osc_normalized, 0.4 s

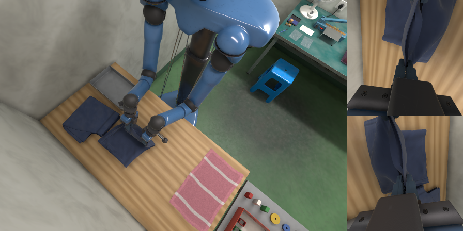R 564 -2 182, 38 11 -92, 92 0 38, 10. L 563 132 178, 38 -10 -92, -92 0 -38, 6. Base. Camera 672 341 1178, -32 -18 -93, -64 77 8

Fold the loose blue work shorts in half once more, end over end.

[0.437, -0.007, -0.039, 0.000, 0.008, 0.000, 0.87, 0.412, -0.007, -0.035, 0.000, 0.019, -0.001, 0.91, 0.000, 0.000, 0.000]
